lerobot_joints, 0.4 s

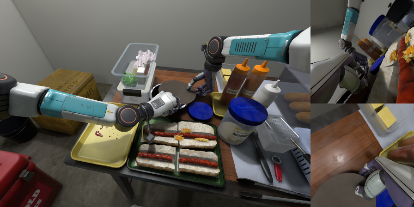R joints 101 16 -121 54 120 -67 104, 658 -67 812, -19 68 -71, 19 -68 -71, 28, tips 15 26 121, 24 69 123, 6 70 123, -9 31 78, -19 32 71. L joints 79 46 -110 115 -46 -33 110, 529 -4 818, 55 -43 -72, -43 59 -68, 0, tips 16 -36 122, 16 -62 122, 6 -35 81, -8 -30 73, -18 -32 66. Torso joints 316. Camera 147 15 1224, 69 13 -71, 18 -98 0
{"right_j1.pos": 101.3, "right_j2.pos": 16.3, "right_j3.pos": -121.0, "right_j4.pos": 54.3, "right_j5.pos": 120.4, "right_j6.pos": -67.2, "right_j7.pos": 104.3, "right_grip.pos": 30, "right_thumb_x.pos": 15.3, "right_thumb_y.pos": 26.4, "right_thumb_z.pos": 121.5, "right_index_x.pos": 23.8, "right_index_y.pos": 69.5, "right_index_z.pos": 123.1, "right_middle_x.pos": 6.0, "right_middle_y.pos": 70.0, "right_middle_z.pos": 123.0, "right_ring_x.pos": -8.8, "right_ring_y.pos": 31.2, "right_ring_z.pos": 78.3, "right_little_x.pos": -18.7, "right_little_y.pos": 31.8, "right_little_z.pos": 70.8, "left_j1.pos": 79.1, "left_j2.pos": 46.2, "left_j3.pos": -110.2, "left_j4.pos": 115.2, "left_j5.pos": -46.1, "left_j6.pos": -33.2, "left_j7.pos": 110.0, "left_grip.pos": 0, "left_thumb_x.pos": 15.6, "left_thumb_y.pos": -35.6, "left_thumb_z.pos": 121.6, "left_index_x.pos": 16.4, "left_index_y.pos": -61.6, "left_index_z.pos": 122.2, "left_middle_x.pos": 6.3, "left_middle_y.pos": -34.7, "left_middle_z.pos": 81.4, "left_ring_x.pos": -8.3, "left_ring_y.pos": -30.2, "left_ring_z.pos": 73.5, "left_little_x.pos": -17.7, "left_little_y.pos": -31.6, "left_little_z.pos": 65.9, "t1.pos": 315.5}

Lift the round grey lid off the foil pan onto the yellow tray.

{"right_j1.pos": 101.3, "right_j2.pos": 16.3, "right_j3.pos": -121.0, "right_j4.pos": 54.2, "right_j5.pos": 120.4, "right_j6.pos": -67.2, "right_j7.pos": 104.3, "right_grip.pos": 31, "right_thumb_x.pos": 15.3, "right_thumb_y.pos": 25.6, "right_thumb_z.pos": 122.1, "right_index_x.pos": 23.8, "right_index_y.pos": 69.6, "right_index_z.pos": 123.1, "right_middle_x.pos": 6.0, "right_middle_y.pos": 69.5, "right_middle_z.pos": 123.0, "right_ring_x.pos": -9.0, "right_ring_y.pos": 30.8, "right_ring_z.pos": 77.9, "right_little_x.pos": -18.0, "right_little_y.pos": 32.0, "right_little_z.pos": 71.0, "left_j1.pos": 79.0, "left_j2.pos": 46.1, "left_j3.pos": -110.1, "left_j4.pos": 115.1, "left_j5.pos": -46.2, "left_j6.pos": -33.1, "left_j7.pos": 110.1, "left_grip.pos": 0, "left_thumb_x.pos": 15.6, "left_thumb_y.pos": -38.1, "left_thumb_z.pos": 120.6, "left_index_x.pos": 16.5, "left_index_y.pos": -59.2, "left_index_z.pos": 121.7, "left_middle_x.pos": 6.3, "left_middle_y.pos": -34.7, "left_middle_z.pos": 81.3, "left_ring_x.pos": -8.6, "left_ring_y.pos": -30.1, "left_ring_z.pos": 72.9, "left_little_x.pos": -17.4, "left_little_y.pos": -32.0, "left_little_z.pos": 67.0, "t1.pos": 315.5}
